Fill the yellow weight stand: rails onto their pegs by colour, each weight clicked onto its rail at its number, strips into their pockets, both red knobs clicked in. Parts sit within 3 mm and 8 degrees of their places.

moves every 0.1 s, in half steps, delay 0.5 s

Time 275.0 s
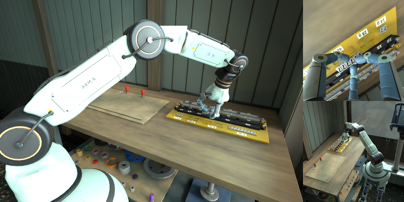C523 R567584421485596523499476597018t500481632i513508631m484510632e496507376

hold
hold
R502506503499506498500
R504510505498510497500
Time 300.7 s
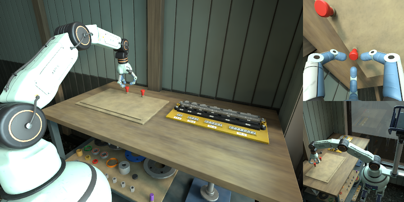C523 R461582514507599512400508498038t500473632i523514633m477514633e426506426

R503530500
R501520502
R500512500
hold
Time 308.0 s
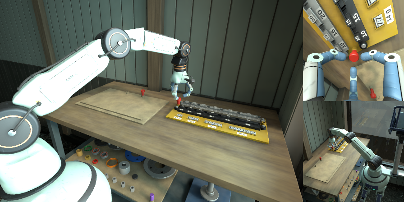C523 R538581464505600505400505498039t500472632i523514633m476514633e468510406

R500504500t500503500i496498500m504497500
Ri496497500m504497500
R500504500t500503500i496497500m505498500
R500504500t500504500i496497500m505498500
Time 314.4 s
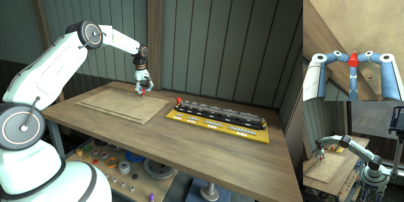C523 R488587500506599512400507497022t500480632i517509632m483509632e439504421

R593484431500524500500
R596496429498526501500
R596500429497526500500
R596500431499524498500
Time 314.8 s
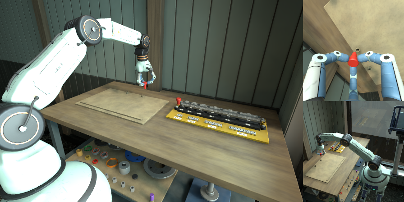C523 R493573497507599512400507501023t500480632i517509632m483509632e440501418

R596500429500524500500
R593502431500524500500
R587506436499522498500
R576512444499520498500
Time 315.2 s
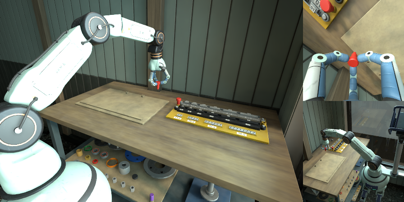C523 R510569484508599511402506517023t500480632i517509632m483509632e449499412

R551520462499514498500
R531526477499508498500
R513516490
hold
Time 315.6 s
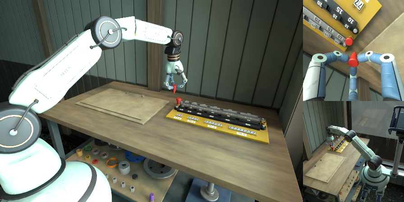C523 R532569469510599509407506535023t500480632i517509632m483509632e460502406

hold
hold
B499500500
B494500500
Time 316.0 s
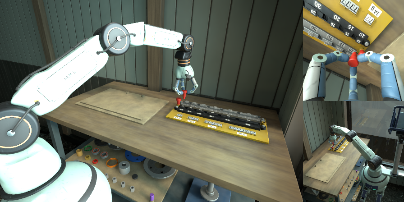C523 R544574459511599507411507546023t500480632i517509632m483509632e468507403

B485500500
B474500500
B464500500
B455500500
B448500500
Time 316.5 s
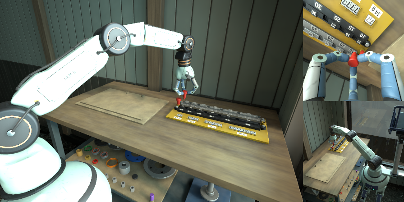C523 R545574459512599507411508546023t500480632i517509632m483509632e468507403

B442500500
Ri498498499m502499500 B438500500
B436500500
B434500501
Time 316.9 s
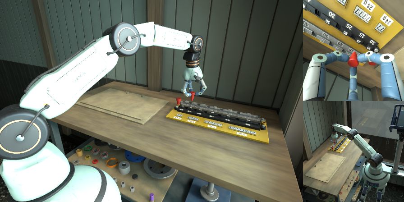C523 R556574453512599507411508546023t500480632i517509632m483509632e477507398

B435500501
B438500500
B441500500
B448500500
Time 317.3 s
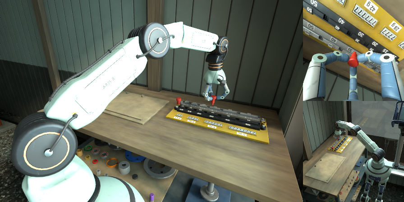C523 R576574442512599507411507546023t500480632i517509632m483509632e499507386

B456500500
B464500500
B473500500
R498500501 B483500500
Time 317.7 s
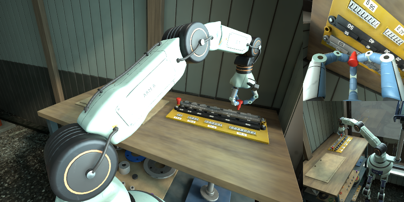C523 R601574429512599507411507545023t500480632i517509632m483509633e524507373

hold
hold
hold
hold
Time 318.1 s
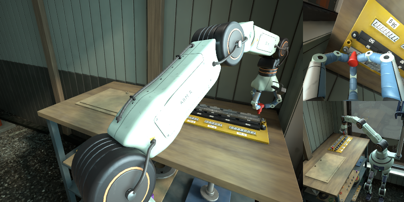C523 R619574420512599507411507545023t500480632i517509632m483509633e542507363

hold
hold
hold
R506512498498500501500
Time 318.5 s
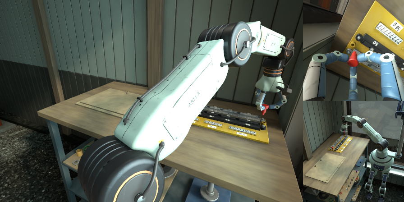C523 R623574418512599507411507545023t500480632i517509632m483509633e546507361

R512526493497500502500
R517530493
R512526493497500500500
R508514497497500500500
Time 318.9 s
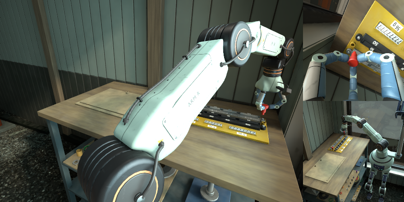C523 R623574418512599507411507545023t500480632i517509632m483509633e546507361

Rm502498498
hold
hold
hold
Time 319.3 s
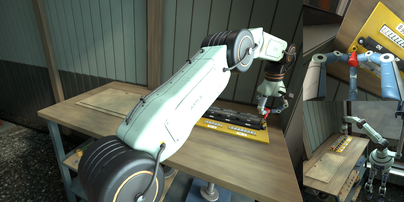C523 R626579416511599505411507545023t500480632i517509632m483509633e549510362

hold
hold
R497500500
hold
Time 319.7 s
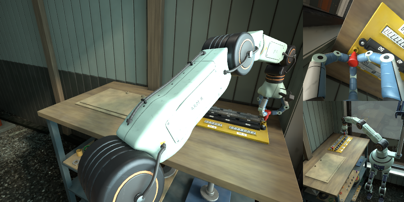C523 R626580416511599504411508545023t500480632i517509632m483509632e550512362

hold
hold
R500508500
R499518498500500503500
R497520500
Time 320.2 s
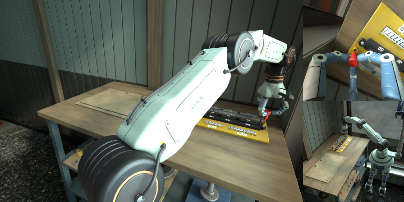C523 R626580416511599504411508545023t500480633i517509632m483509632e550512362

R499516498
R500514500
R500514500
R500510500
hold
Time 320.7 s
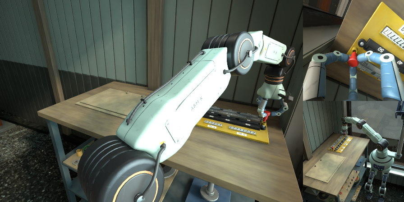C523 R626582416511599504411508545023t500480633i517509632m483509632e550512362

hold
Rt500502499i497499498
Rm503498499
hold
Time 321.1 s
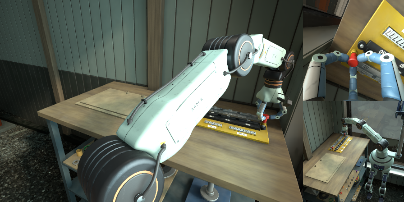C523 R626585416510599504411507545023t500480632i517509632m483509632e550513363

hold
Rt500501500i499499500m501499500
Rt500501500i500500501m500501500
Rt500498500i502501500m498501500
Rt500495500i504502500m496502500
Rt500493500i506504500m494504500
hold
Ri503503500
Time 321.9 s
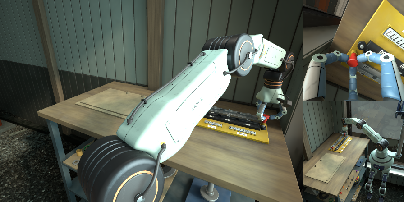C523 R626586416510599504411507545023t500480632i517509632m483508632e550513363

hold
Rm499501500
Rt500501500
R500490500
R500470500
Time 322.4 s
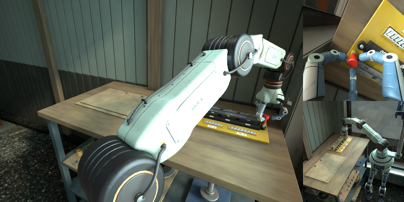C523 R626586416510599504411507545035t500473632i522512632m478512632e550513363

R503464500495500504500
R506478501489502508500
R506494501490502507500t500505500i496498500m504498500
R502502499495500504500
R499502498m504498500
